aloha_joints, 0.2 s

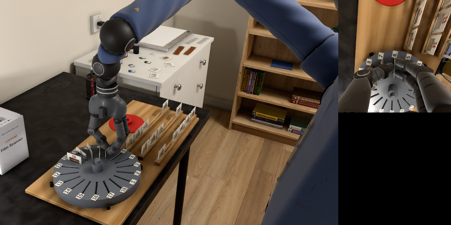R joints 120 9 -116 107 -62 24 -13, 666 103 72, -2 0 -100, -94 -33 2, 0, tips 0 -12 176, 15 10 178, -15 11 178. Torso joints 460. Camera 64 755 700, 45 -74 -50, -83 -55 7
[2.101, 0.150, -2.017, 1.861, -1.082, 0.415, -0.220, 0.00, 0.000, -0.012, 0.176, 0.015, 0.010, 0.178, -0.015, 0.011, 0.178, 0.460]

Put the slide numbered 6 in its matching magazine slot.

[2.101, 0.150, -2.017, 1.861, -1.082, 0.415, -0.220, 0.05, 0.000, -0.015, 0.176, 0.015, 0.013, 0.178, -0.015, 0.014, 0.178, 0.460]
